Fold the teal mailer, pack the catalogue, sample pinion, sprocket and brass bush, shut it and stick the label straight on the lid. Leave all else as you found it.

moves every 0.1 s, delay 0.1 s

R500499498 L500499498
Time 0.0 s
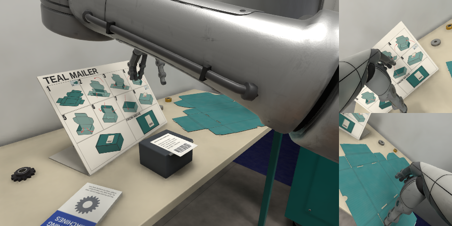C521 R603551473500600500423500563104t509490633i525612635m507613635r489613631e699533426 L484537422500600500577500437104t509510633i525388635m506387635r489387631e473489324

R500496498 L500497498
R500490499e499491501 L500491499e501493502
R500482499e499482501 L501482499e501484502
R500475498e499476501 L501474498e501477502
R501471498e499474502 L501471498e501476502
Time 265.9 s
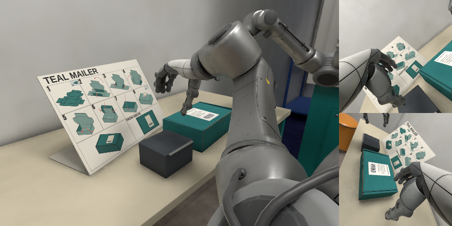C521 R559545464499600500404499473086t510500634i525602636m507602635r489603632e656539455 L503544386475591534553542427082t511498634i525400635m506400635r489399631e520538268

Lm500493500r500493500
hold
hold
L501498499
hold
L501499499
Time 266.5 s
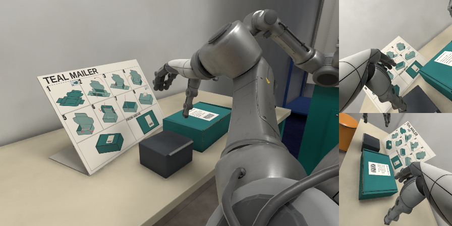C521 R559545464499600500404499473098t509494634i525608636m507608635r489609632e656539456 L503544386475591534553542427099t509506634i524391635m507391635r489391631e520538268

hold
hold
hold
hold
hold
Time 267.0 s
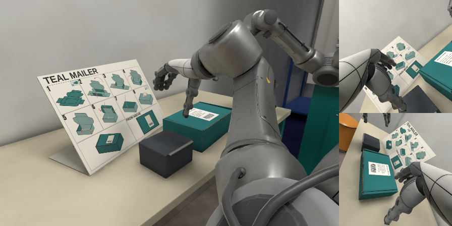C521 R559545464499600500404499473098t509494634i525608636m507608635r489609632e656538456 L504544386475591534553542427099t509506634i524391635m507391635r489391631e520538268

hold
hold
hold
hold
hold
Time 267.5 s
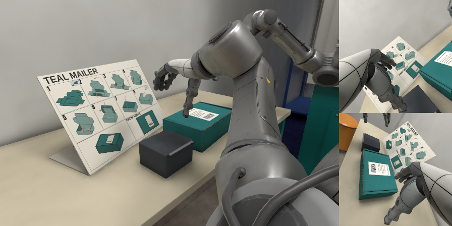C521 R559545464499600500404499473098t509494634i525608636m507608635r489609632e656538456 L504544386475591534553542427099t509506634i524391635m507391635r489391631e520538268

done
